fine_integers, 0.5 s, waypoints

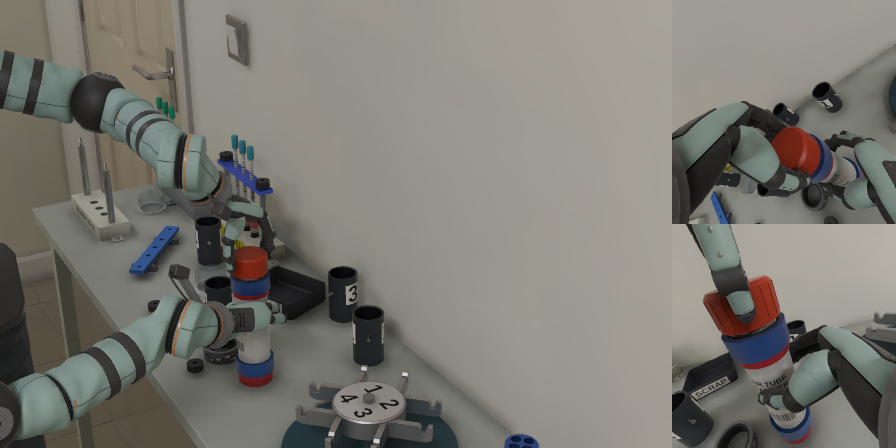R 478 -39 936, 23 84 -50, 96 -27 0, 41, tips 14 12 104, 18 66 105, 5 66 105. L 480 -32 1028, 0 -1 -100, -90 -44 1, 52, tips 12 -7 104, 18 -72 105, 3 -71 105. Base. Camera 131 -1403 1712, 31 86 -41, 94 -34 -2
47848,-3916,93585,-18281,-13855,-10571,4124,1353,1234,10432,1826,6623,10541,452,6612,10526,48045,-3214,102761,26575,-16542,63,5239,1215,-673,10423,1783,-7208,10543,347,-7136,10501,0,0,0

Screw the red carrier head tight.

47817,-3940,93326,-18307,-13876,-10543,2620,1613,5529,8728,1685,3766,9649,367,5151,10159,47985,-3230,102695,26940,-16116,3,3239,1395,-3169,10016,1696,-5576,10349,351,-6181,10415,18,-14,-2
